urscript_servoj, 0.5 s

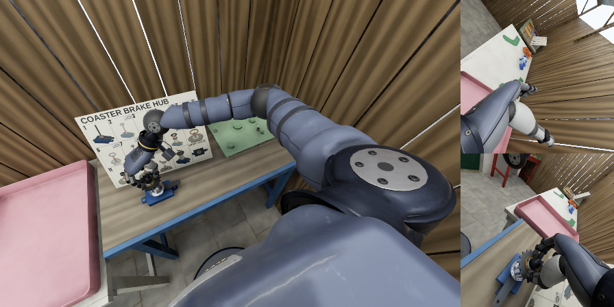R joints 71 26 -89 89 95 -49 -36, 497 24 983, 0 3 -100, -1 100 3, 33, tips 15 22 124, 24 71 125, 6 70 125, -10 40 66, -21 39 59. L joints 28 16 25 143 -5 -95 114, 476 444 1339, 100 1 7, -2 -92 40, 96, tips 15 12 123, 21 -106 124, 4 -106 125, -13 -107 122, -28 -104 102. Torso joints 817. Base. Head -36 55. Camera 108 -43 1518, 47 -34 -82, -59 -80 0
servoj([1.2415, 0.4559, -1.5459, 1.5499, 1.6596, -0.8596, -0.6329]) # right
rq_move(166) # right
set_thumb([0.015, 0.022, 0.124]) # right
set_index([0.024, 0.071, 0.125]) # right
set_middle([0.006, 0.070, 0.125]) # right
set_ring([-0.010, 0.040, 0.066]) # right
set_little([-0.021, 0.039, 0.059]) # right
servoj([0.4838, 0.2774, 0.4294, 2.4916, -0.0916, -1.6612, 1.9821]) # left
rq_move(0) # left
set_thumb([0.015, 0.012, 0.123]) # left
set_index([0.021, -0.106, 0.124]) # left
set_middle([0.004, -0.106, 0.125]) # left
set_ring([-0.013, -0.107, 0.122]) # left
set_little([-0.028, -0.104, 0.102]) # left
set_torso([0.817])
set_base([0.000, 0.000, 0.0000])
set_head([-0.6359, 0.9532])

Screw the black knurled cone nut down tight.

servoj([1.2037, 0.3303, -1.4335, 1.3144, 1.8582, -1.1879, -1.1912]) # right
rq_move(202) # right
set_thumb([0.015, 0.029, 0.124]) # right
set_index([0.024, 0.064, 0.125]) # right
set_middle([0.006, 0.063, 0.125]) # right
set_little([-0.021, 0.039, 0.058]) # right
servoj([0.4874, 0.2782, 0.4263, 2.4928, -0.0936, -1.6651, 1.9823]) # left
set_base([0.000, 0.000, 0.0007])
set_head([-0.6335, 0.9536])
